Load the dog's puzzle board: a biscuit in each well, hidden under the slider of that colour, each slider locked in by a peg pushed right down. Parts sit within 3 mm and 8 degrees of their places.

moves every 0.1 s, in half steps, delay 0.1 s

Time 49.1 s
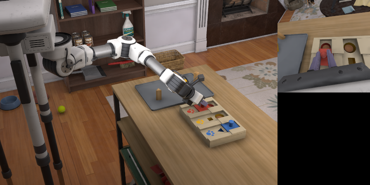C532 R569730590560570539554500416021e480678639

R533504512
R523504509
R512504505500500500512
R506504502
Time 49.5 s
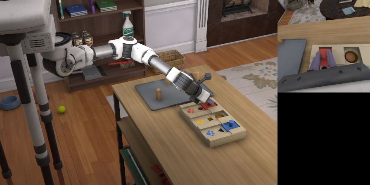C532 R576730593560570539554500416021e482678638

hold
hold
hold
hold
hold
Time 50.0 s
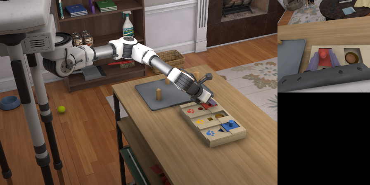C532 R577731593560570539554500416033e482678637

R500482500
R500464502500498500503
R497462510
R491472521500496500500
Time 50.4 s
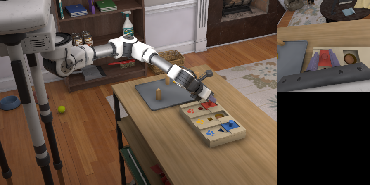C532 R577726593560570539555500416033e482676638

R482482543500492500500
R476486563500488500500
R469492584500484500500e460486542
R463496594500482500500e451490547
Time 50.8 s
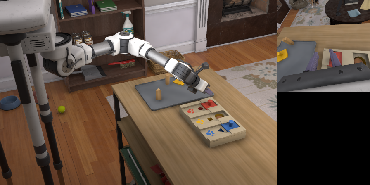C532 R572722607556570544562500421036e475673645

R462498600500480500500e448494545
R460500602500478500500e448498541
R460502602502478500500
R462500600502478500500
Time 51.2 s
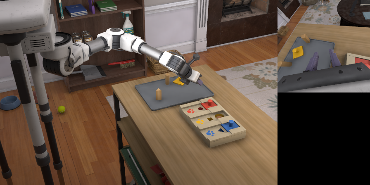C532 R564721626550570551572500431036e467672653

R460500600502478500500
R460502600502478500500
R463506594500480500500
R469510586500484500500
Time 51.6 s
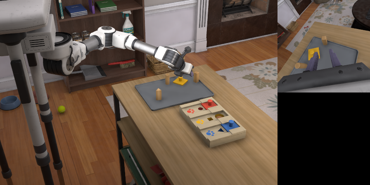C532 R556722648541569559582500443036e456673660

R474516570502488500500
R479522551502490500500
R488526531
R495526514500498500500
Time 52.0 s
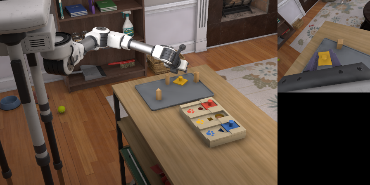C532 R551726662536569563587500451036e448674663

R498516504500498500500
hold
hold
R500500500
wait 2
R500516498
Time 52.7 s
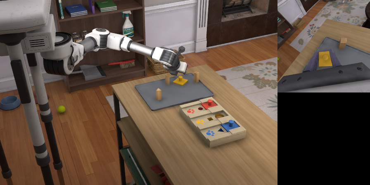C532 R550729663535569563587500451036e448676663

R500532496
R500536498
R500528498500500500483
R500516498
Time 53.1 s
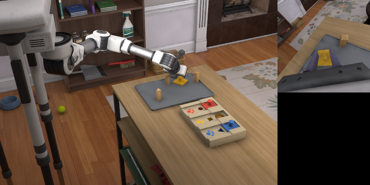C532 R550734663535569563587501451036e448679662

R500508500
hold
hold
hold
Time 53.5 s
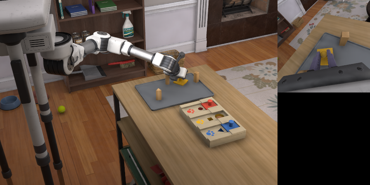C532 R550736663535569563587500451021e448680662

hold
R500484500500502500500
R500466498
R501456490500504498500
R503458478500506500500e500472504
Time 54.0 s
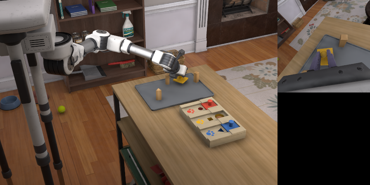C532 R550732662536569563587500450021e448678663

R504462468500506500500
R508466458500506500500
R509472445500508500500
R510478433500512500500
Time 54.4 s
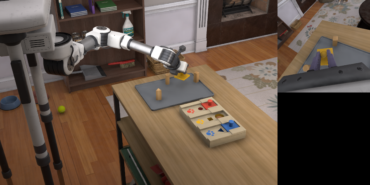C532 R551724654539569561584500446021e449674663

R514484421500514500500
R515488411500516500500
R515492405500516500500
R514496401500518500500
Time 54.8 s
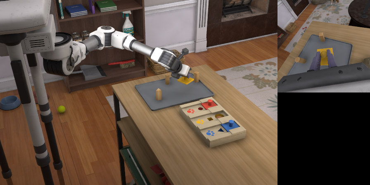C532 R554720634547569556577500436021e457672659

R516500399500520500500
R516500397500520500500
R516500397500520500500e548494467
R514500397500520500500
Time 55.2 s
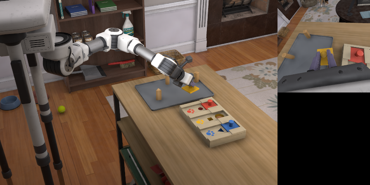C532 R557720614554569549568500426021e465673654

R514500397500520500500
R516500397498518500500
R516502397498518500500
R514502399500518500500
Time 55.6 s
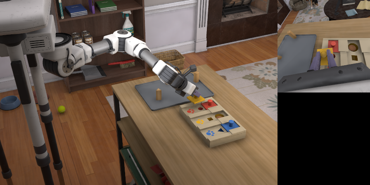C532 R560720591560569541556500417021e476673645

R515504405500516500500
R513506413500512500500
R510508427500510500500
R509510445500508500500
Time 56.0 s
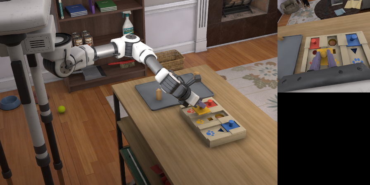C532 R563721571564569534547500412021e486674634

R504514468
R501516486
R500512496
hold
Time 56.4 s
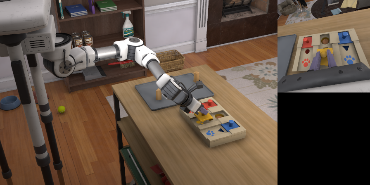C532 R564724565565569533545500411021e489676628

hold
hold
hold
R504502502488502495500
R506506502477502491500
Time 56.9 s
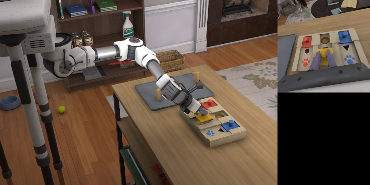C532 R564724564565569531544499410021e489676628

R502508502484502495500
R500512500
R500516504500500500500
R498520506504500500500
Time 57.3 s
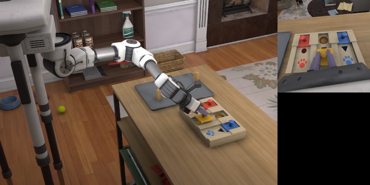C532 R565727565568570524543489411021e486680632

R498516502510500503500
R500510496516500507500
R502508496514500505500
R502508496508500504500
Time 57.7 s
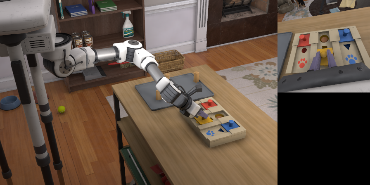C532 R565730565566569530544498410021e487680630

hold
hold
hold
R508504504
R516504507
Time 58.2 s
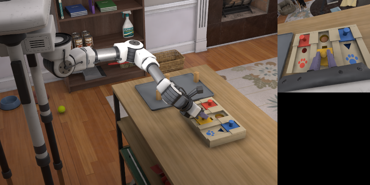C532 R565730565565569532544500410021e489679628

R525504511
R533504512e502492498
R539504514
R543504516
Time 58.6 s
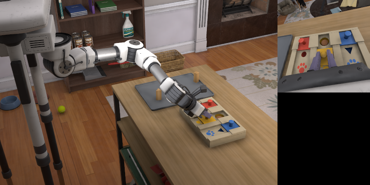C532 R570730567565569532544500410021e489678627

R545504515
R545504515
R539504514
R533504512
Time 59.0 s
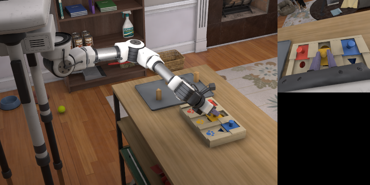C532 R579730570565569532544500410021e490678626

R523504509
R512504503500500500512
R506504502
hold
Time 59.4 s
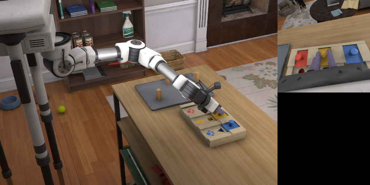C532 R584730572565569532544500410021e491677624

R504502500
hold
hold
hold
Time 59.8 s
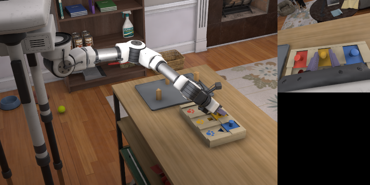C532 R585730572565569532544500410033e491678624

R500482500
R498466502500500500511
R493462512
R485468525
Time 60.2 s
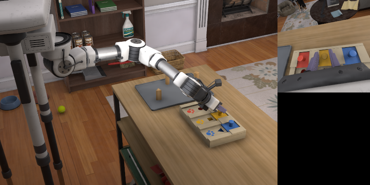C532 R584726572565569532544500410036e491676625

R474474544
R465478558
R456484575498498500500
R449490585498498502500
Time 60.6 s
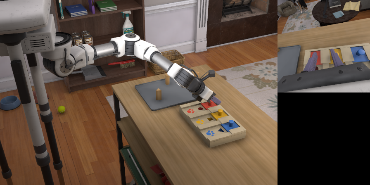C532 R578720583565569531544500410044e486673634

R447494591e430486574
R445498591
R445500591
R445500593500498502500
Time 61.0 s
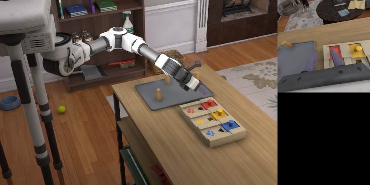C532 R566719603564570531544499410044e470671650

R445500593
R445502591
R445502591e404490543
R445502591500498502500e404486537
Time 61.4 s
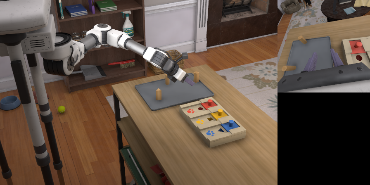C532 R554719623564570532545500411044e451670662

R445500591e406488529
R445502591
R447504589498500502500
R451506585
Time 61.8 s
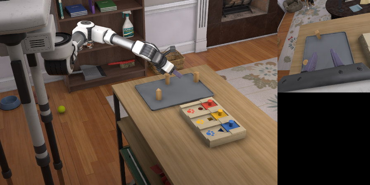C532 R542719643563571532546500411044e430668669

R458508572
R467510556e450496501
R478514535e468500500
R489516519500498500500e488504503
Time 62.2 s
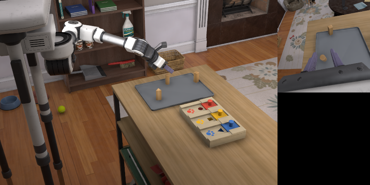C532 R534721658563571532546500411044e414667671

R496512506
hold
hold
hold
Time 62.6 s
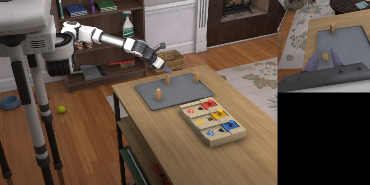C532 R533723659563571532546500411044e412668671

hold
R502516500
R502528500
R502532500
R500532500
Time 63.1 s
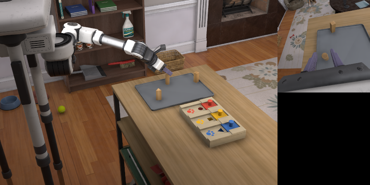C532 R533726659562571532546500411044e412670670

R500530498
R500522500500500500473
R500514500
hold
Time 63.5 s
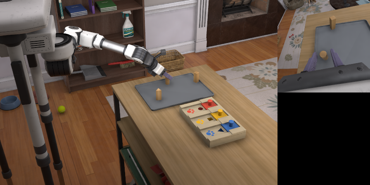C532 R533732659562571532546500411044e412675670

hold
hold
hold
R500500500500500500493
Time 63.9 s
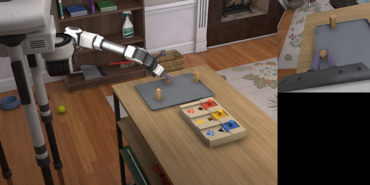C532 R533733659562571532546500411021e412675670

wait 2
R500484500
R502466498500502500500
R505462490500504500500e506466502
R509464479500504500500e510474501
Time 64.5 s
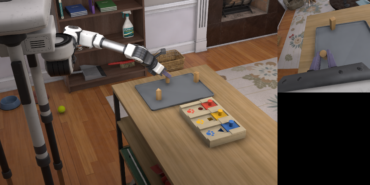C532 R533729659563571532546500411021e412673670

R514468467500504500500e518484501
R519474455500506500500e528484500
R527478442500508500500
R530482432500510500500
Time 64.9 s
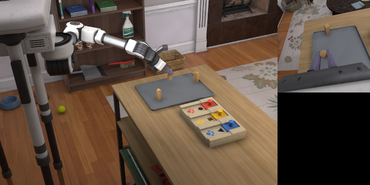C532 R536722652564571530542500409021e416668670

R536486422500510500500
R539490414500512500500
R541494410500514500500e569496488
R541498408500514500500
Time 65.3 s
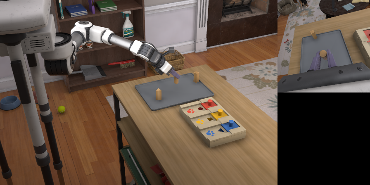C532 R544719635566571524535500406021e429668669

R541500408500514500500
R543500405500516500500
R543500405500514498500e576504470
R541502408500514498500e574504466
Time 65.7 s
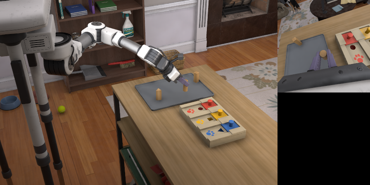C532 R553719615568571517524500403021e445669665

R539504412500512500500e572502464
R536506420500510500500
R528508432500508500500
R521508451500506500500
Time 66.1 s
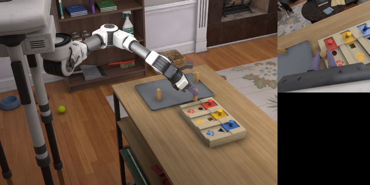C532 R562720593569571511515500401021e464670655

R512514471
R505516488
R502512496
hold
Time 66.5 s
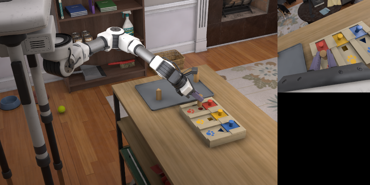C532 R564723588569571509513500401021e467672653

hold
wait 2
R504506502
R510512501
R508514502
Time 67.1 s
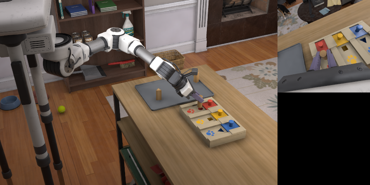C532 R565724588570571509513500401021e467672652

R502512500
R498510500498500498500
R500510500
R500510500
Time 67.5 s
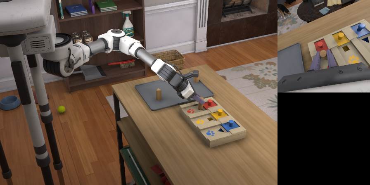C532 R566727588570571509513500401021e467674652

R500508500
R500504500
R500502500
hold
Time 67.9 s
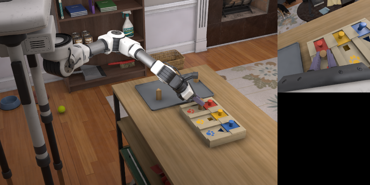C532 R566728588570571509513499401021e467676652

hold
R500506500
R500514500
R500516500
R500514500500500500513
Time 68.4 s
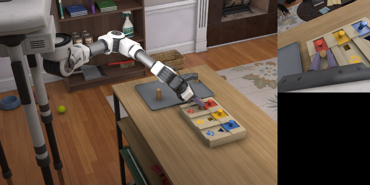C532 R566730588570571509513499401021e467677652

R500510500
R500506500
hold
hold
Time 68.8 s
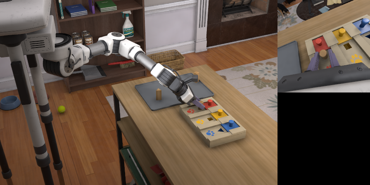C532 R566732588570571509513499401034e467678652

hold
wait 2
R500480500
R500460500500500500508
R500452504500498500500
